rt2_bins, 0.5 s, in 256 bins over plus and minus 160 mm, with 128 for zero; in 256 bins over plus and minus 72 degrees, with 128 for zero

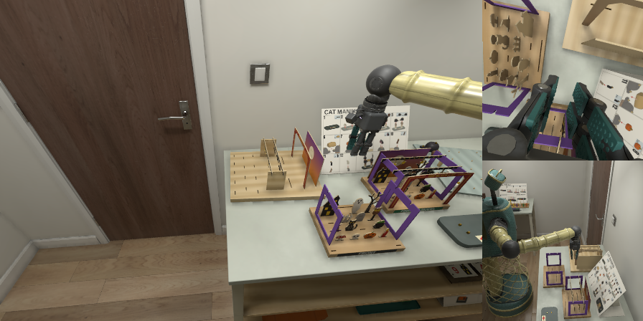R 683 -519 243, -1 0 -100, 98 -18 -1, 24. Base. Camera 136 -16 673, 78 -13 -61, -16 -99 0

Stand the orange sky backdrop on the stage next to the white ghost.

0 177 151 127 128 127 58 200 128 128 128
